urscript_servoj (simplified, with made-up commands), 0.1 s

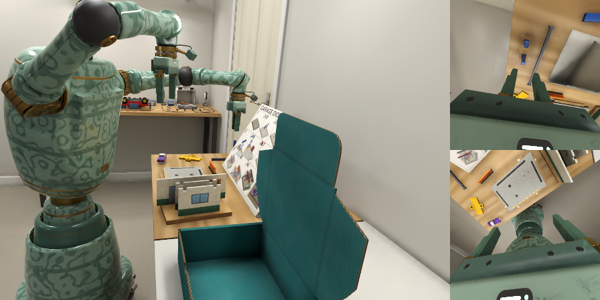R joints 139 22 -92 104 -92 113 -135, 409 -48 296, 0 0 -100, 0 -100 0, 110. L joints 113 42 -98 73 134 -111 88, 613 308 140, -1 0 -100, 36 -93 0, 32. Torso joints 223. Base. Camera 698 -942 410, -10 95 -29, 99 12 6
right: servoj([2.4273, 0.3766, -1.6098, 1.8162, -1.6118, 1.9764, -2.3489])
right: rq_move(0)
left: servoj([1.9785, 0.7329, -1.7097, 1.2738, 2.3385, -1.9457, 1.5337])
left: rq_move(182)
set_torso([0.223])
set_base([0.000, 0.000, 0.0000])

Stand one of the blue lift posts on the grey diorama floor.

left: servoj([1.9498, 0.7263, -1.7032, 1.2518, 2.3044, -1.9115, 1.5191])
set_base([0.000, 0.000, -0.0001])
